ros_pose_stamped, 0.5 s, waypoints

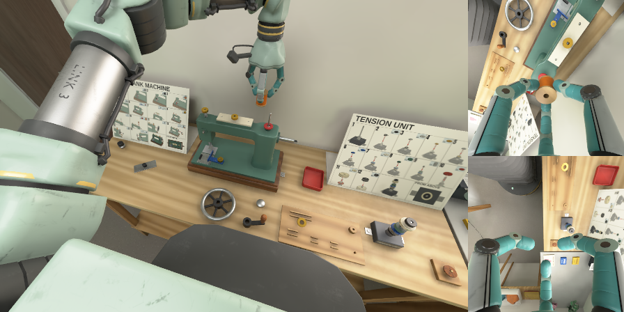R 305 -350 396, 0 0 -100, 86 -51 0, 40, tips 0 -28 133, 24 14 133, -24 14 133. L 593 72 385, 0 0 -100, 48 87 0, 27, tips 0 22 146, 18 -10 147, -19 -11 146. Base. Head 16 51. Camera 100 18 695, 61 17 -77, 27 -96 0
right_pose: {position: {x: 0.3045, y: -0.3502, z: 0.3962}, orientation: {x: 0.869, y: 0.495, z: 0.000, w: 0.001}}
right_gripper: {position: 0.0402}
right_thumb: {thumb_x: 0.0000, thumb_y: -0.0282, thumb_z: 0.1325}
right_index: {index_x: 0.0241, index_y: 0.0141, index_z: 0.1326}
right_middle: {middle_x: -0.0245, middle_y: 0.0140, middle_z: 0.1327}
left_pose: {position: {x: 0.5926, y: 0.0721, z: 0.3852}, orientation: {x: -0.250, y: -0.968, z: -0.001, w: 0.001}}
left_gripper: {position: 0.0272}
left_thumb: {thumb_x: 0.0000, thumb_y: 0.0219, thumb_z: 0.1461}
left_index: {index_x: 0.0185, index_y: -0.0102, index_z: 0.1467}
left_middle: {middle_x: -0.0191, middle_y: -0.0106, middle_z: 0.1461}
base: {forward: 0.0000, left: 0.0000, turn_left: 0.000}
head: {pan: 0.276, tilt: 0.883}

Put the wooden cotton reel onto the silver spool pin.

right_pose: {position: {x: 0.3045, y: -0.3495, z: 0.3965}, orientation: {x: 0.869, y: 0.495, z: 0.000, w: 0.002}}
right_gripper: {position: 0.0403}
right_thumb: {thumb_x: 0.0000, thumb_y: -0.0281, thumb_z: 0.1326}
right_index: {index_x: 0.0243, index_y: 0.0139, index_z: 0.1327}
right_middle: {middle_x: -0.0248, middle_y: 0.0139, middle_z: 0.1321}
left_pose: {position: {x: 0.6024, y: 0.0353, z: 0.3755}, orientation: {x: -0.260, y: -0.966, z: 0.003, w: 0.000}}
left_gripper: {position: 0.0123}
left_thumb: {thumb_x: 0.0000, thumb_y: 0.0144, thumb_z: 0.1431}
left_index: {index_x: 0.0082, index_y: -0.0036, index_z: 0.1422}
left_middle: {middle_x: -0.0087, middle_y: -0.0047, middle_z: 0.1414}
base: {forward: 0.0000, left: 0.0001, turn_left: 0.000}
